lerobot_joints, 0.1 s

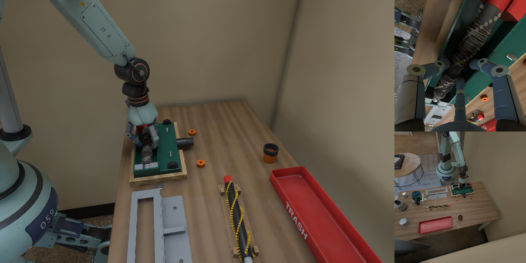R joints -32 14 127 -16 28 37, 313 198 50, 6 1 -100, 99 13 6, 41, tips 0 -31 146, 24 14 147, -24 14 147. Torso joints 146. Base. Camera 455 -423 517, 3 82 -57, 100 -4 -1
{"j1.pos": -31.7, "j2.pos": 13.5, "j3.pos": 126.5, "j4.pos": -15.9, "j5.pos": 28.1, "j6.pos": 37.2, "grip.pos": 29, "thumb_x.pos": 0.0, "thumb_y.pos": -30.7, "thumb_z.pos": 146.4, "index_x.pos": 23.9, "index_y.pos": 14.1, "index_z.pos": 146.8, "middle_x.pos": -23.7, "middle_y.pos": 14.2, "middle_z.pos": 146.9, "t1.pos": 146.5, "forward.pos": 0.0, "left.pos": 0.0, "turn_left.pos": 0.0}

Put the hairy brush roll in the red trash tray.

{"j1.pos": -31.7, "j2.pos": 13.9, "j3.pos": 126.4, "j4.pos": -16.3, "j5.pos": 27.8, "j6.pos": 37.6, "grip.pos": 17, "thumb_x.pos": 0.0, "thumb_y.pos": -31.5, "thumb_z.pos": 146.9, "index_x.pos": 18.9, "index_y.pos": 11.1, "index_z.pos": 146.8, "middle_x.pos": -18.7, "middle_y.pos": 11.2, "middle_z.pos": 146.9, "t1.pos": 146.4, "forward.pos": 0.0, "left.pos": 0.0, "turn_left.pos": 0.0}
